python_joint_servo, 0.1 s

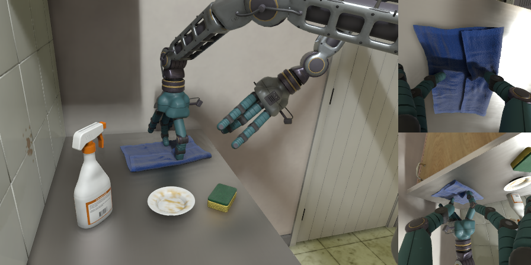R joints -37 58 -7 110 -18 -21 -87, 665 359 163, 43 59 -69, -75 66 10, 58, tips 0 -44 232, 37 164 207, 0 42 235, -37 164 206. L joints 27 64 9 54 -33 59 -10, 822 511 31, -2 0 -100, -100 6 2, 112, tips 0 72 232, 37 -164 207, 0 -69 234, -37 -164 207. Torso joints 262. Camera -133 973 553, 78 -48 -39, -50 -86 5
right.servo_j([-0.649, 1.014, -0.116, 1.916, -0.310, -0.370, -1.522])
right.gripper.move(0.058)
right.move_thumb(0.000, -0.044, 0.232)
right.move_index(0.037, 0.164, 0.207)
right.move_middle(0.000, 0.042, 0.235)
right.move_ring(-0.037, 0.164, 0.206)
left.servo_j([0.464, 1.117, 0.163, 0.951, -0.569, 1.022, -0.173])
left.gripper.move(0.112)
left.move_thumb(0.000, 0.072, 0.232)
left.move_index(0.037, -0.164, 0.207)
left.move_middle(0.000, -0.069, 0.234)
left.move_ring(-0.037, -0.164, 0.207)
torso.move(0.262)

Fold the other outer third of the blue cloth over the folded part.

left.servo_j([0.467, 1.121, 0.162, 0.950, -0.568, 1.027, -0.177])
left.gripper.move(0.089)
left.move_thumb(0.000, 0.061, 0.232)
left.move_index(0.037, -0.159, 0.211)
left.move_middle(0.000, -0.051, 0.233)
left.move_ring(-0.037, -0.156, 0.214)
